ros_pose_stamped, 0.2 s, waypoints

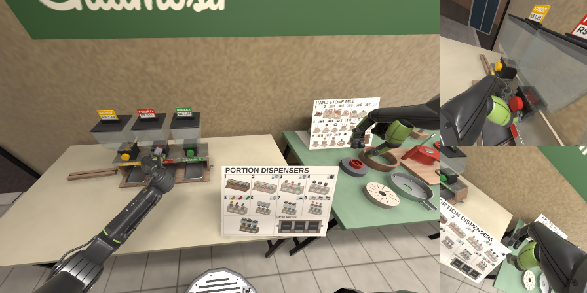R 330 -378 430, 0 0 -100, 100 0 0, 16, tips 15 31 124, 24 62 125, 6 62 125, -10 40 66, -21 39 60. L 605 242 172, 90 -13 -42, -15 -99 -1, 16, tips 15 -25 124, 16 -69 125, 6 -43 70, -10 -40 63, -21 -40 56. Base. Head -5 43. Camera 104 -9 676, 73 -6 -68, -9 -100 0
right_pose: {position: {x: 0.3296, y: -0.3785, z: 0.4297}, orientation: {x: -0.709, y: -0.705, z: -0.002, w: 0.001}}
right_gripper: {position: 0.0160}
right_thumb: {thumb_x: 0.0150, thumb_y: 0.0314, thumb_z: 0.1244}
right_index: {index_x: 0.0238, index_y: 0.0623, index_z: 0.1254}
right_middle: {middle_x: 0.0059, middle_y: 0.0624, middle_z: 0.1250}
right_ring: {ring_x: -0.0099, ring_y: 0.0403, ring_z: 0.0662}
right_little: {little_x: -0.0215, little_y: 0.0388, little_z: 0.0597}
left_pose: {position: {x: 0.6051, y: 0.2417, z: 0.1722}, orientation: {x: 0.841, y: -0.064, z: 0.536, w: 0.037}}
left_gripper: {position: 0.0160}
left_thumb: {thumb_x: 0.0153, thumb_y: -0.0250, thumb_z: 0.1239}
left_index: {index_x: 0.0156, index_y: -0.0689, index_z: 0.1249}
left_middle: {middle_x: 0.0063, middle_y: -0.0433, middle_z: 0.0703}
left_ring: {ring_x: -0.0098, ring_y: -0.0401, ring_z: 0.0625}
left_little: {little_x: -0.0210, little_y: -0.0396, little_z: 0.0564}
base: {forward: 0.0000, left: 0.0000, turn_left: 0.000}
head: {pan: -0.086, tilt: 0.751}

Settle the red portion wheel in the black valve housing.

right_gripper: {position: 0.0159}
right_thumb: {thumb_x: 0.0150, thumb_y: 0.0315, thumb_z: 0.1244}
right_index: {index_x: 0.0238, index_y: 0.0624, index_z: 0.1252}
right_middle: {middle_x: 0.0057, middle_y: 0.0617, middle_z: 0.1251}
right_ring: {ring_x: -0.0100, ring_y: 0.0403, ring_z: 0.0654}
right_little: {little_x: -0.0212, little_y: 0.0388, little_z: 0.0598}
left_pose: {position: {x: 0.6052, y: 0.2417, z: 0.1723}, orientation: {x: 0.841, y: -0.063, z: 0.536, w: 0.038}}
left_gripper: {position: 0.0014}
left_thumb: {thumb_x: 0.0157, thumb_y: -0.0359, thumb_z: 0.1216}
left_index: {index_x: 0.0168, index_y: -0.0585, index_z: 0.1223}
left_middle: {middle_x: 0.0063, middle_y: -0.0433, middle_z: 0.0681}
left_ring: {ring_x: -0.0098, ring_y: -0.0401, ring_z: 0.0597}
left_little: {little_x: -0.0210, little_y: -0.0396, little_z: 0.0547}
base: {forward: 0.0000, left: -0.0001, turn_left: 0.000}
